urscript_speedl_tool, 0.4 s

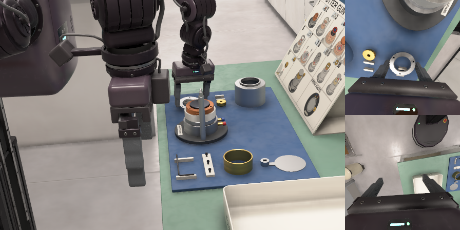R -68 358 617, 0 100 0, 4 0 100, 110. L 9 643 1387, -11 99 10, -97 -8 -25, 71. Base. Camera 672, -3 44 90, 100 7 0

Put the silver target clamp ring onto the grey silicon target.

speedl(in_tool([-0.001, 0.000, 0.000, 0.00, 0.00, 0.00]), a=5) # right
rq_move(0) # right
speedl(in_tool([-0.007, 0.005, -0.079, 0.00, 0.00, 0.00]), a=5) # left
rq_move(114) # left
set_base([0.000, 0.000, 0.000])
